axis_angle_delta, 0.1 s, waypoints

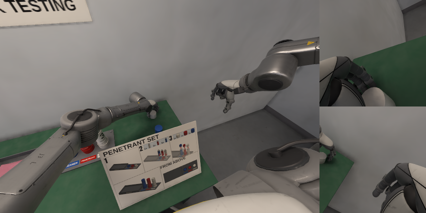R 394 -430 322, 0 0 -100, 99 -12 0, 48, tips 11 7 134, 16 95 136, 7 47 80, -11 43 71. L 704 -207 29, 0 0 -100, -49 87 0, 61, tips 12 -13 134, 25 -92 136, 6 -89 136, -11 -90 131. Base. Head -22 44. Camera 131 -34 684, 67 -27 -70, -37 -93 0

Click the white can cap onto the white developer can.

right position: 0.0 0.0 0.0; rotation: 0.02 -1.00 -0.09 0.7; gripper: 4.7; thumb: 0.0 0.1 0.0; ring: 0.0 0.0 0.0
left position: 0.0 0.1 0.0; gripper: 5.7; thumb: 0.1 -0.2 0.0; index: 0.0 0.6 0.0; middle: 0.0 0.4 0.0; ring: 0.0 0.4 0.0
base: 0.0 -0.1 0.0
head: 0.9 -0.1
